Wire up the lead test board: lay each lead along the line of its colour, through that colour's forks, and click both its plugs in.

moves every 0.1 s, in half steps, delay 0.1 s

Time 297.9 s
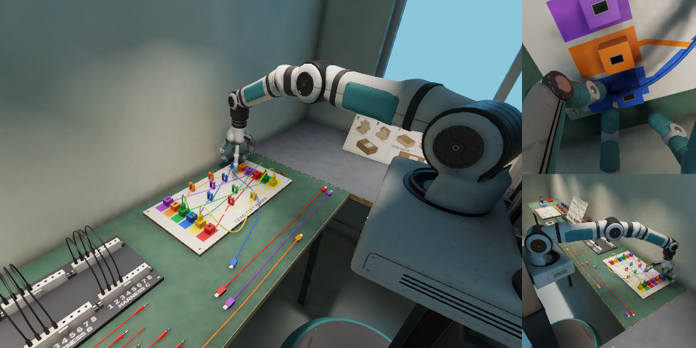C532 R482639495500600500406500533038t500482645i610464630m527543647r494510647l426476647e537537418

R500506498
R500506498
hold
Rt500502501r498500500
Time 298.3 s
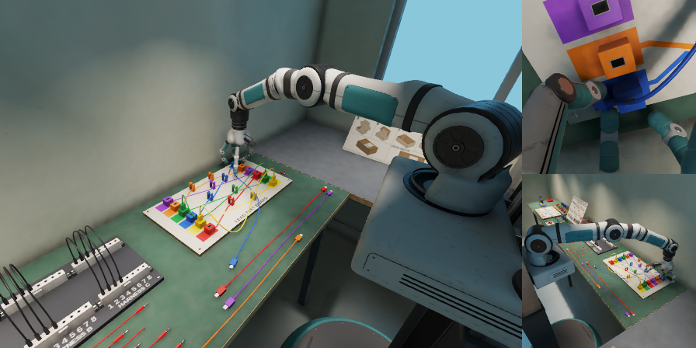C532 R482640495500600500406500533037t500483646i610464630m527543647r494510646l426476647e537539418

R502502496500502500500t500503501
Rt500505501r497500501
Rt500506499
Rt500506497r500497500
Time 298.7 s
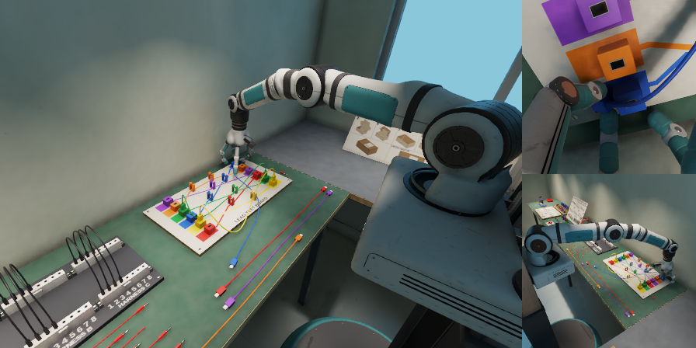C532 R482641495500600500406500534039t500483648i610464630m527543647r492511647l426476647e537539418

R500498498t500505495r502496498
hold
hold
R502492498500502500500
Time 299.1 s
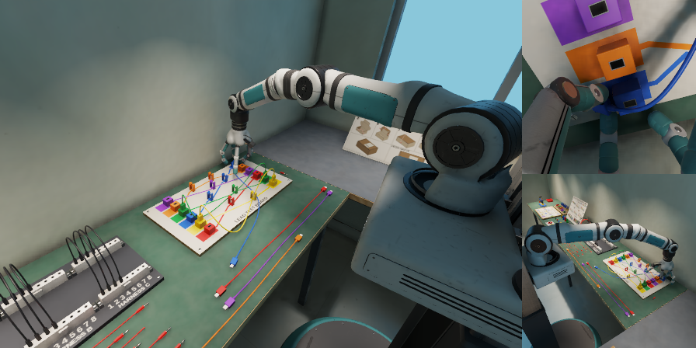C532 R482641495500600500406500534038t500486646i610464630m527543647r491512648l426476647e537539418

R502486496500504500500
R502488496
hold
hold
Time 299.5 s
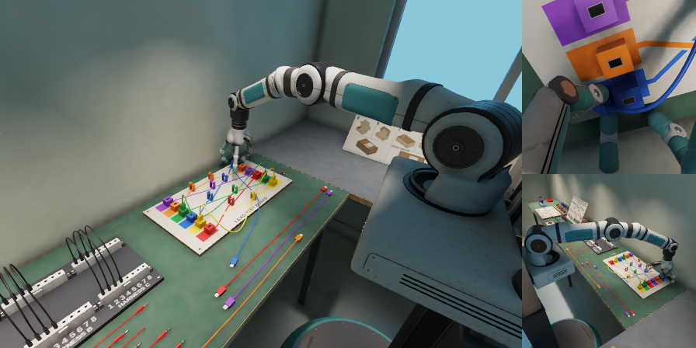C532 R482639495500600500407500536038t500486645i610465630m527543647r491512648l426476647e537537418

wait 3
R502496500
hold
hold
R502498496
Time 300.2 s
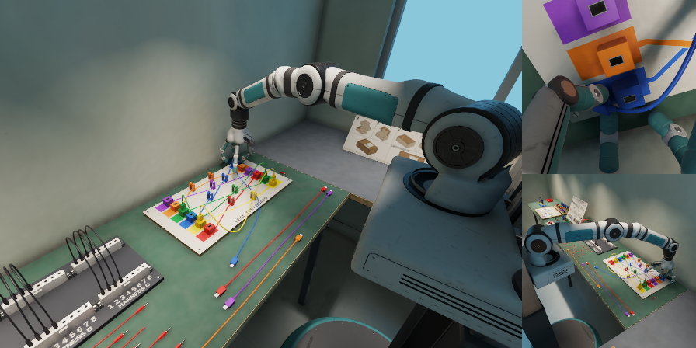C532 R482639495500600500407500535038t500486645i610464630m527543647r491512648l426476647e537537418

hold
Rt500510500r509487491
Rt500511499
Rt500512498
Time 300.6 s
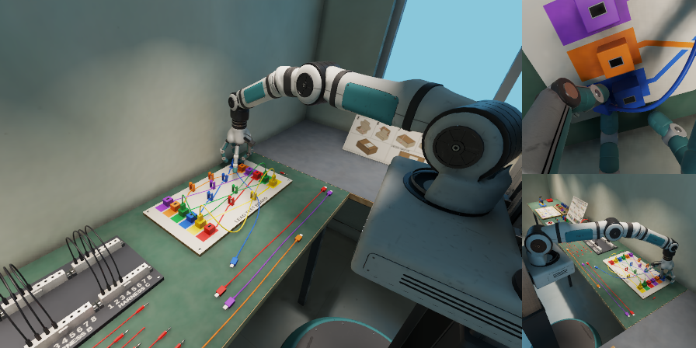C532 R482639495500600500407500535037t500486648i610465630m527543647r492512648l426476647e537537418

Rt500515495r507487492
Rt500517492
Rt500518489
Rt500514489
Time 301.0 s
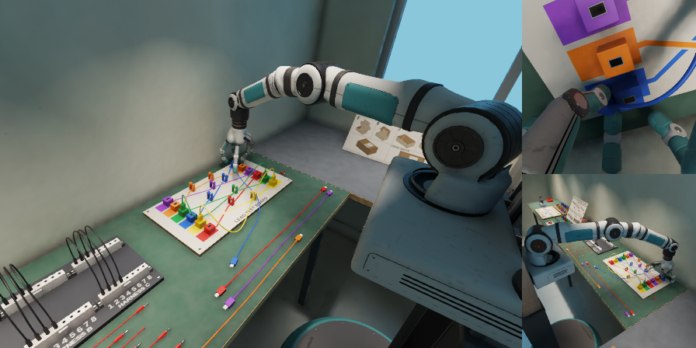C532 R482639495500600500407500535036t500489649i610465630m527543647r494515648l426476647e537537418

hold
hold
hold
hold
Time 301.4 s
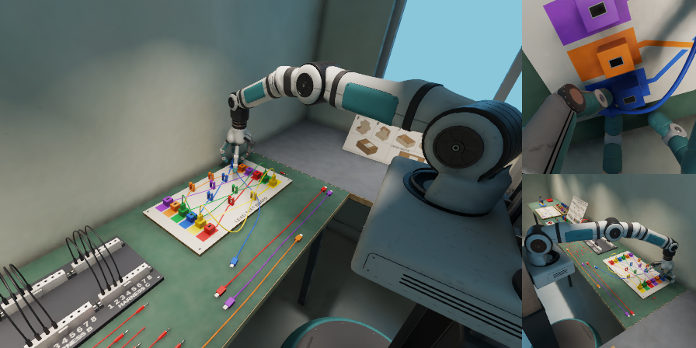C532 R482639495500600500407500535036t500492646i610465630m527543647r494517649l426476647e537537418

R510492499
R515484495
R507470491
R494462483
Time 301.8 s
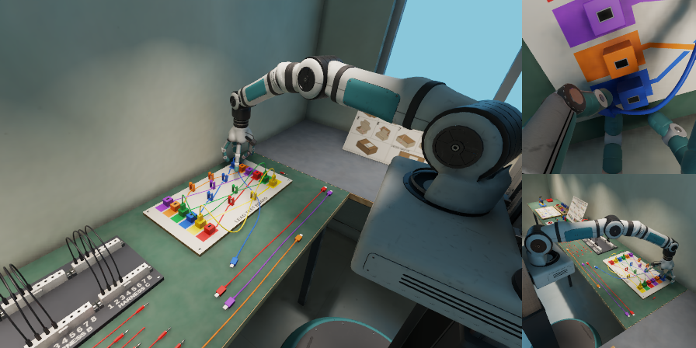C532 R484637494500600500407500535036t500492646i610465630m527543647r494517649l426476647e537534418

R481468470
R472478459
R470488457
R472496459
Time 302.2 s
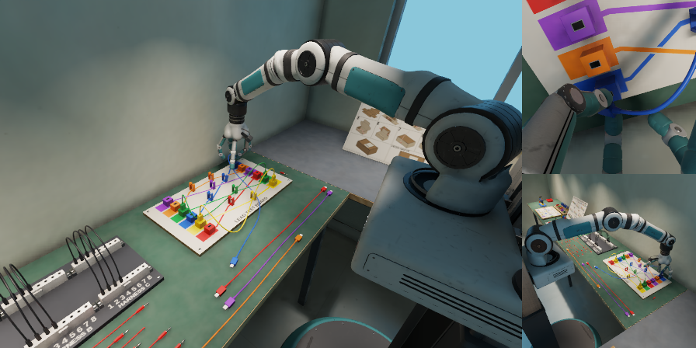C532 R479631488500600500407500535036t500492646i610465630m527543647r494517649l426476647e535524416

R479504468
R488510479
R495508489
hold
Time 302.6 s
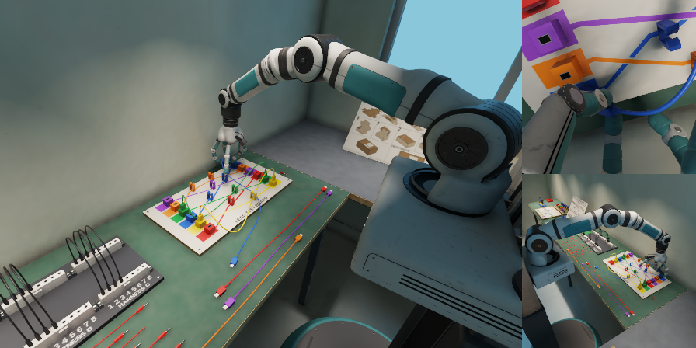C532 R475633482500600500406500535036t500492646i610465630m527543647r494517649l426476647e533522413

hold
hold
R496510498500506500500
R492522499500510500500
R494524499
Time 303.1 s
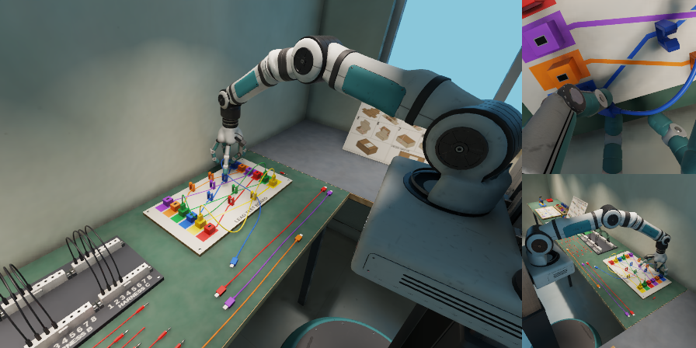C532 R474634482500600500407500537036t500492646i610465630m527543647r494517649l426476647e532523413

R500518500
R504508500502500502500
R506502503
R508498505
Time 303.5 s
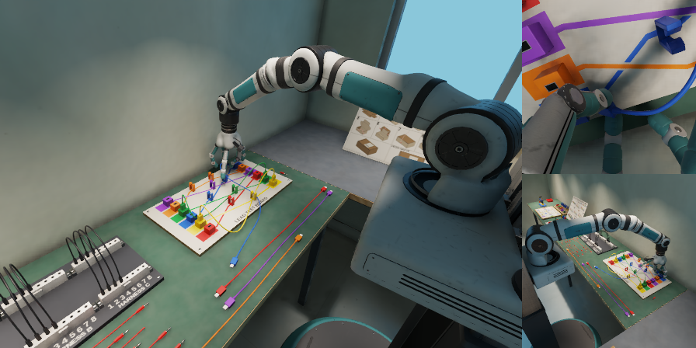C532 R474639482500600500408500540036t500492646i610465630m527543647r494517649l426476647e532527413

R507496507
R509490509
R509484509
R511482509
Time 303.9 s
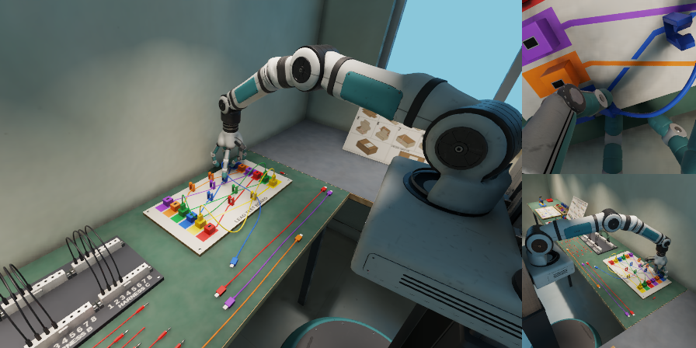C532 R475638484500600500408500540036t500492646i610465630m527543647r494517649l426476647e532527414

R511484511
R513488513
R513490513
R509494509
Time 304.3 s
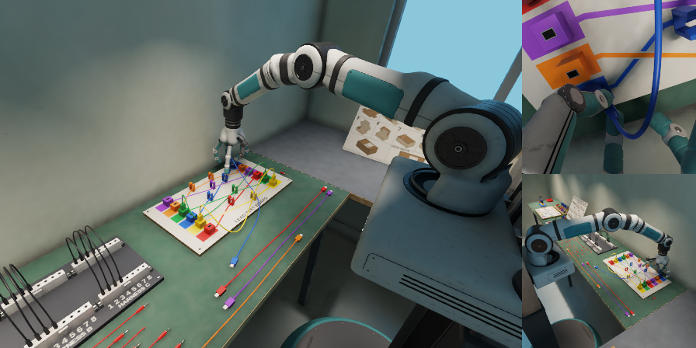C532 R477635486499600500408499540036t500492645i610465630m527543647r495518649l426476647e534526415

R506496505
R504498502
R502496500
R498478496500494500500
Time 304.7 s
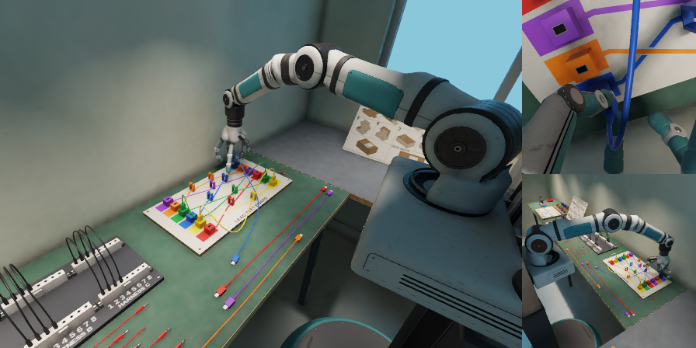C532 R478635488499600500408499540036t500492645i610465630m527543647r495518649l426476647e534527415

R497462492502482500500
R497466492504460502500
R499482494504440502500
R500490496504432502500
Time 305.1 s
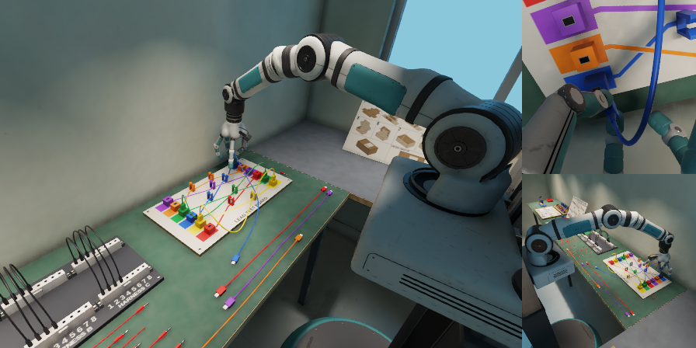C532 R477629487499600501403498525036t500492645i610465630m527543647r495518649l426476647e535521414

R502490498504430504500
R504488498504428504500
R502488498504428504500
R502490498503430506500
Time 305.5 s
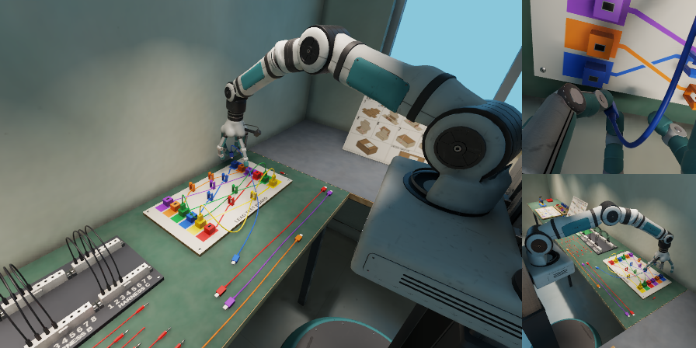C532 R477627487495600502404496472036t500492645i610465630m527543647r495518649l426476647e536517414

R504492500501430506500
R506494505501430506500
R505498507499432506500
R505498507500442504500
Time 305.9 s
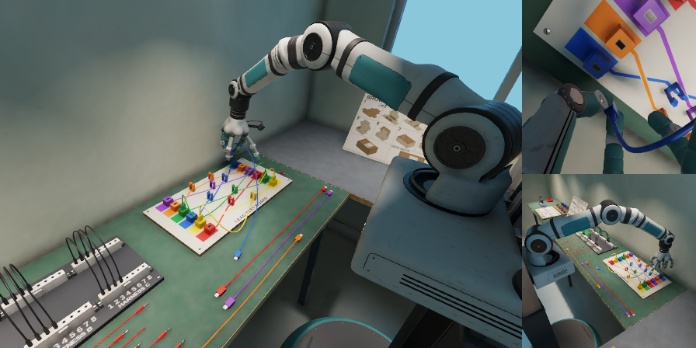C532 R477626487490599500432493427036t500492645i610465630m527543647r495518649l426476647e537515415

R506498505500454504500
R504498500500474502500
hold
hold
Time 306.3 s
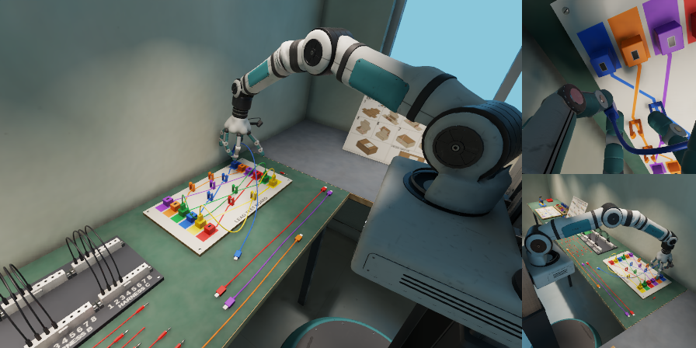C532 R478626488488599495461491409036t500492645i610465630m527543647r495518649l426476647e539518416

hold
R513510511498504504500
R522522522493508505500
R520530518494506503500
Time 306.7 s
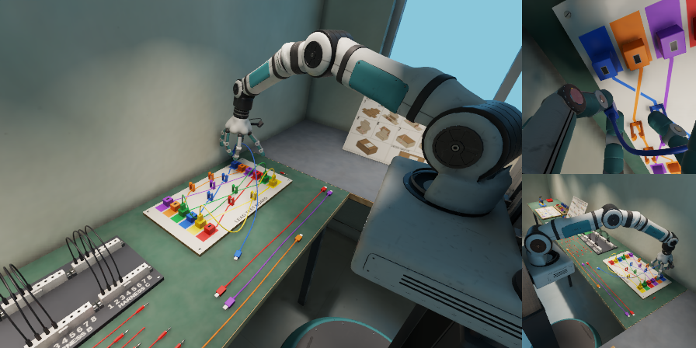C532 R479628490486599494459489409036t500492645i610465630m527543647r495518649l426476647e539520417

R509528509
R502516500
R502504498
hold
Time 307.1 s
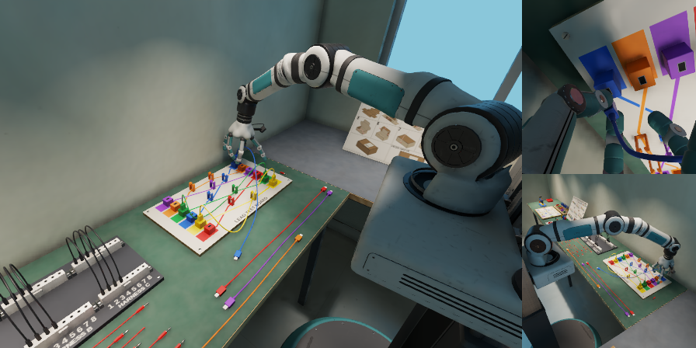C532 R481633492485599492458487410036t500492645i610465630m527543647r495518649l426476647e540527419

hold
R498498500495502493500
R496498500489502487500
R498502498
hold
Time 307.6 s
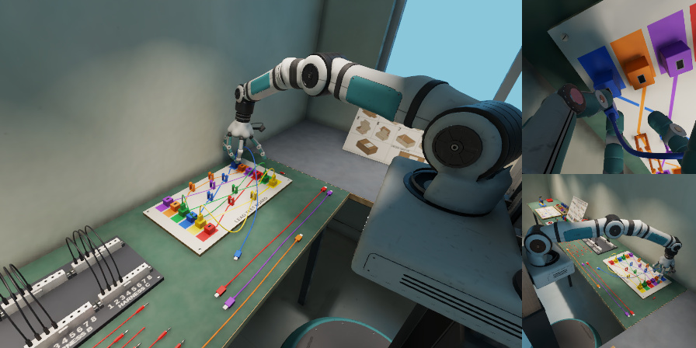C532 R481633492490599488456485411036t500492645i610465630m527543647r495518649l426476647e540534420

R504498498500500500500
R502502498
hold
R500502498
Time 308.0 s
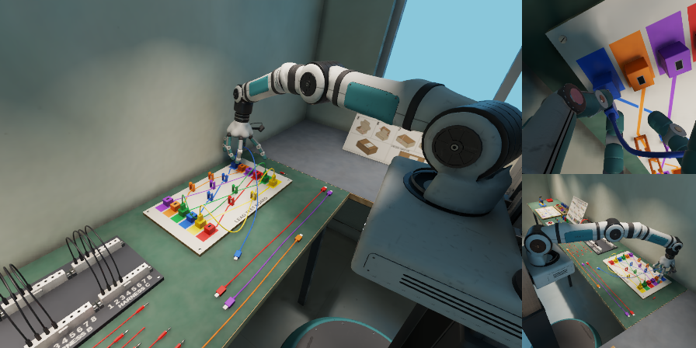C532 R481633492491599487456485411036t500492645i610465630m527543647r495518649l426476647e539537420

hold
R502500498
hold
hold
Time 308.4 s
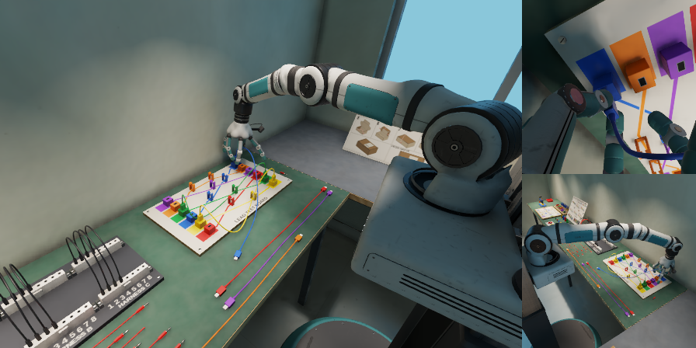C532 R481634492491599487456485411036t500492645i610465630m527543647r495518649l426476647e539538420

hold
R502498496
R502500496
hold
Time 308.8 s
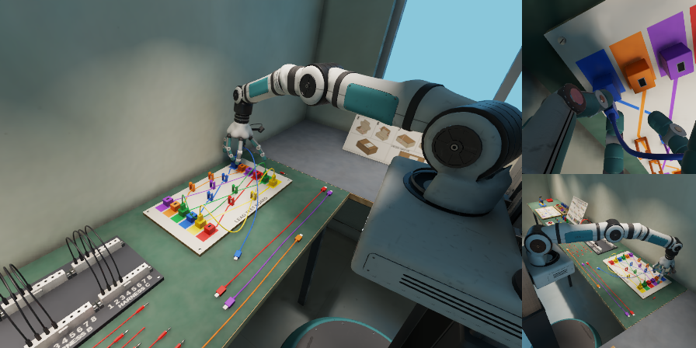C532 R481634492491599488456485411036t500492645i610465630m527543647r495518649l426476647e539538420

R500500498
R500502498
R500502498
hold
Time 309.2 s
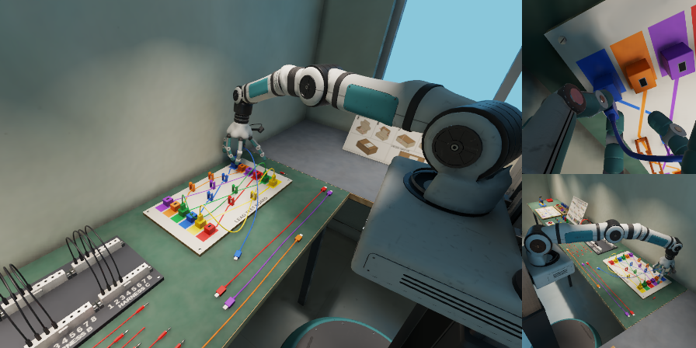C532 R481634492491599488456485411036t500493645i610465630m527543647r495518649l426476647e539539420

hold
R500502498
R500502500
R500502500
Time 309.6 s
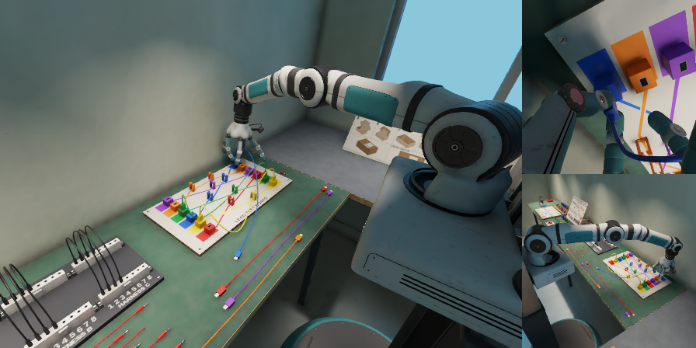C532 R480635492491599487456485411036t500493645i610465630m527543647r495518649l426476647e539539420

R500504498
R500504498
R502506498
hold
